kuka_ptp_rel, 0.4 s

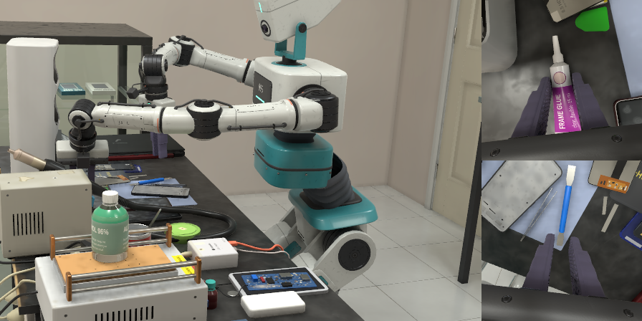R joints 105 19 -96 93 108 -92 47, 428 -56 92, -9 -4 -100, 43 -90 0, 21. L joints 86 8 -83 28 102 -82 -69, 653 93 17, 2 -36 -93, -100 -5 0, 31. Torso joints 207. Base. Camera 663 1941 646, -23 -94 -27, -97 22 5

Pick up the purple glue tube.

R: PTP_REL {A1 -0.07, A2 1.08, A3 0.48, A4 -0.17, A5 0.36, A6 0.96, A7 3.09}
R: GRIP(24.4)
L: PTP_REL {A1 0.31, A2 0.59, A3 0.13, A4 1.25, A5 -0.08, A6 -0.25, A7 0.77}
L: GRIP(27.8)
